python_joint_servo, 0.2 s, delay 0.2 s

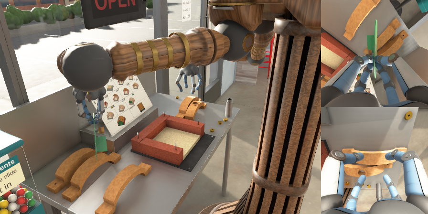R joints 85 55 -94 119 57 -103 165, 524 -422 160, 0 0 -100, -71 -71 0, 91, tips 0 -55 178, 56 0 179, 0 55 179, -55 0 178. L joints 68 91 -98 114 87 -82 -43, 605 369 291, 0 0 -100, 1 100 0, 3, tips 0 13 177, 10 0 179, 0 -10 179, -11 2 178. Torso joints 454. Base. Camera -125 1025 787, 47 -77 -43, -86 -50 -4
right.servo_j([1.488, 0.953, -1.635, 2.069, 0.991, -1.801, 2.888])
right.gripper.move(0.091)
right.move_thumb(0.000, -0.055, 0.178)
right.move_index(0.056, 0.000, 0.179)
right.move_middle(0.000, 0.055, 0.179)
right.move_ring(-0.055, 0.000, 0.178)
left.servo_j([1.179, 1.584, -1.708, 1.994, 1.523, -1.436, -0.758])
left.gripper.move(0.003)
left.move_thumb(0.000, 0.013, 0.177)
left.move_index(0.010, 0.000, 0.179)
left.move_middle(0.000, -0.010, 0.179)
left.move_ring(-0.011, 0.002, 0.178)
torso.move(0.454)
base.move(0.000, 0.000, 0.000)

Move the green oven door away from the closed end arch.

right.servo_j([1.488, 0.954, -1.634, 2.070, 0.992, -1.802, 2.888])
right.move_index(0.055, 0.001, 0.179)
right.move_middle(0.001, 0.055, 0.179)
right.move_ring(-0.055, -0.001, 0.178)
left.servo_j([1.202, 1.587, -1.723, 2.070, 1.509, -1.425, -1.013])
left.gripper.move(0.000)
left.move_thumb(0.001, -0.007, 0.164)
left.move_index(-0.031, 0.003, 0.144)
left.move_middle(0.003, 0.028, 0.147)
left.move_ring(0.021, -0.012, 0.154)
torso.move(0.453)
